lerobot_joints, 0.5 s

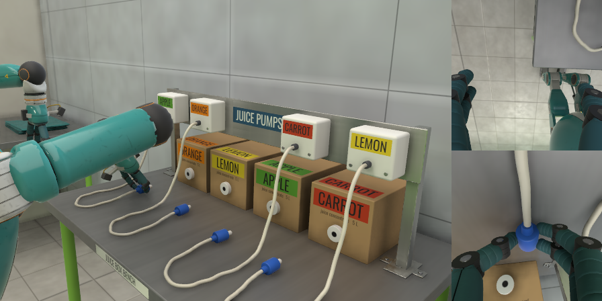R joints 127 28 -90 93 70 -71 6, 549 113 25, 50 12 -86, -8 99 9, 20, tips 0 -18 145, 12 19 146, -12 19 146. L joints 102 111 -48 136 -59 96 -34, 321 309 140, 0 1 -100, 0 -100 -1, 126, tips 0 75 145, 12 -74 147, -12 -74 147. Torso joints 379. Base. Camera -28 -938 469, 64 72 -27, 75 -66 1
{"right_j1.pos": 127.5, "right_j2.pos": 28.0, "right_j3.pos": -90.4, "right_j4.pos": 93.3, "right_j5.pos": 69.6, "right_j6.pos": -70.9, "right_j7.pos": 6.5, "right_grip.pos": 16, "right_thumb_x.pos": 0.0, "right_thumb_y.pos": -18.0, "right_thumb_z.pos": 144.6, "right_index_x.pos": 11.5, "right_index_y.pos": 19.4, "right_index_z.pos": 146.3, "right_middle_x.pos": -11.5, "right_middle_y.pos": 18.6, "right_middle_z.pos": 146.1, "left_j1.pos": 102.1, "left_j2.pos": 110.7, "left_j3.pos": -47.8, "left_j4.pos": 136.4, "left_j5.pos": -59.3, "left_j6.pos": 96.3, "left_j7.pos": -33.5, "left_grip.pos": 100, "left_thumb_x.pos": 0.0, "left_thumb_y.pos": 75.1, "left_thumb_z.pos": 145.4, "left_index_x.pos": 11.5, "left_index_y.pos": -74.1, "left_index_z.pos": 146.5, "left_middle_x.pos": -11.5, "left_middle_y.pos": -74.1, "left_middle_z.pos": 146.5, "t1.pos": 378.8, "forward.pos": 0.0, "left.pos": 0.0, "turn_left.pos": 0.0}

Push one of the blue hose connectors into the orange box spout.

{"right_j1.pos": 127.4, "right_j2.pos": 27.1, "right_j3.pos": -90.3, "right_j4.pos": 92.3, "right_j5.pos": 69.7, "right_j6.pos": -71.0, "right_j7.pos": 6.5, "right_grip.pos": 16, "right_thumb_x.pos": 0.0, "right_thumb_y.pos": -19.2, "right_thumb_z.pos": 144.6, "right_index_x.pos": 11.5, "right_index_y.pos": 20.5, "right_index_z.pos": 146.3, "right_middle_x.pos": -11.5, "right_middle_y.pos": 19.7, "right_middle_z.pos": 146.1, "left_j1.pos": 102.1, "left_j2.pos": 110.7, "left_j3.pos": -47.8, "left_j4.pos": 136.4, "left_j5.pos": -59.3, "left_j6.pos": 96.2, "left_j7.pos": -33.6, "left_grip.pos": 100, "left_thumb_x.pos": 0.0, "left_thumb_y.pos": 75.1, "left_thumb_z.pos": 145.4, "left_index_x.pos": 11.5, "left_index_y.pos": -74.1, "left_index_z.pos": 146.5, "left_middle_x.pos": -11.5, "left_middle_y.pos": -74.1, "left_middle_z.pos": 146.5, "t1.pos": 378.9, "forward.pos": -0.1, "left.pos": -0.1, "turn_left.pos": 0.0}
